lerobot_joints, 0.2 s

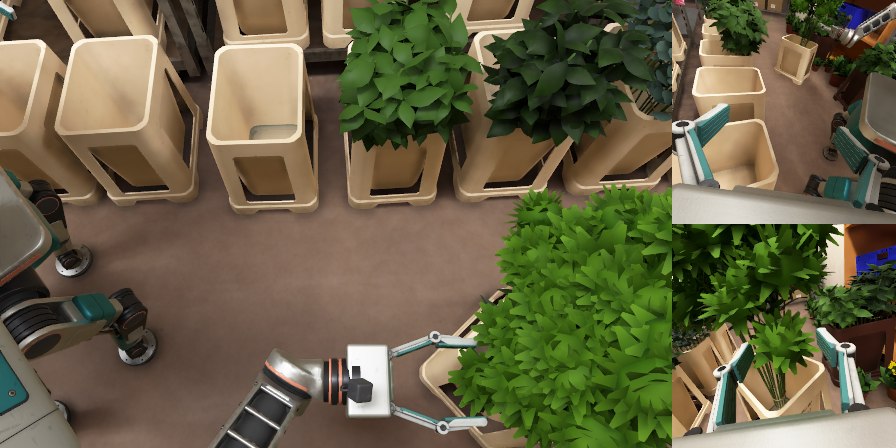R joints 25 72 -34 96 -25 -86 -14, 566 -748 521, 73 -68 -5, -68 -73 0, 93. L joints -11 19 33 138 -104 87 -107, 359 261 583, 38 -82 -42, -91 -42 0, 144. Torso joints 29. Camera 399 -673 1237, 25 31 -92, 73 -68 -3
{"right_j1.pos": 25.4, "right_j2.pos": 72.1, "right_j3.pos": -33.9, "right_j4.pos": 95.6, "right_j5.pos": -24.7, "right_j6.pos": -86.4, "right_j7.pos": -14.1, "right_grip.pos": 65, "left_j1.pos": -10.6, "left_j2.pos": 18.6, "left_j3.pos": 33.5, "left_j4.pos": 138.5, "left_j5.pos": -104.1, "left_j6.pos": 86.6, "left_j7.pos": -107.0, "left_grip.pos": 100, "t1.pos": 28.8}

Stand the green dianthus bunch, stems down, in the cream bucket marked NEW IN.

{"right_j1.pos": 32.2, "right_j2.pos": 61.1, "right_j3.pos": -38.7, "right_j4.pos": 83.2, "right_j5.pos": -34.3, "right_j6.pos": -82.8, "right_j7.pos": -12.4, "right_grip.pos": 54, "left_j1.pos": -10.6, "left_j2.pos": 18.6, "left_j3.pos": 33.4, "left_j4.pos": 138.3, "left_j5.pos": -104.1, "left_j6.pos": 86.6, "left_j7.pos": -107.2, "left_grip.pos": 100, "t1.pos": 29.1}
